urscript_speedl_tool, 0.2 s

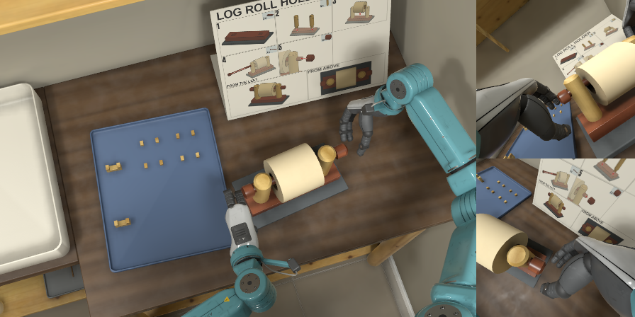R 264 1247 489, -12 78 -62, -36 55 75, 46, tips 15 16 125, 21 77 125, 4 77 126. L 11 1264 339, -2 85 53, 36 50 -79, 46, tips 16 -16 124, 21 -77 126, 4 -77 125. Base. Camera 1370, 0 94 34, 100 0 0

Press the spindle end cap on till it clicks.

speedl(in_tool([0.000, -0.038, 0.000, 0.01, -0.54, 0.07]), a=5) # right
rq_move(132) # right
set_thumb([0.000, 0.000, 0.000]) # right
set_index([0.000, 0.000, 0.000]) # right
set_middle([0.000, 0.000, 0.000]) # right
speedl(in_tool([0.000, 0.000, 0.000, 0.00, 0.00, 0.00]), a=5) # left
rq_move(131) # left
set_thumb([0.000, 0.000, 0.000]) # left
set_index([0.000, 0.000, 0.000]) # left
set_middle([0.000, 0.000, 0.000]) # left
set_base([0.000, 0.000, 0.00])
